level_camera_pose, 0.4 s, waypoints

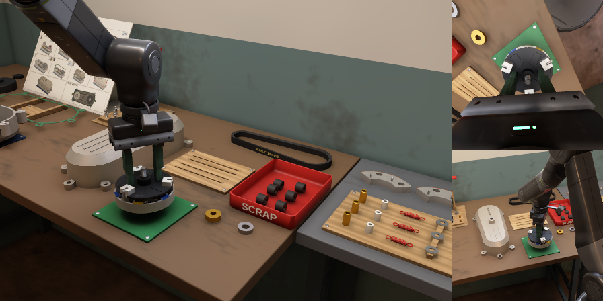R -150 414 738, 0 100 0, -90 0 -44, 44. Camera 497, 1 43 90, 100 -2 0
R463603435500600500410500456044

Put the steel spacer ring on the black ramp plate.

R463599435500600500410500456044
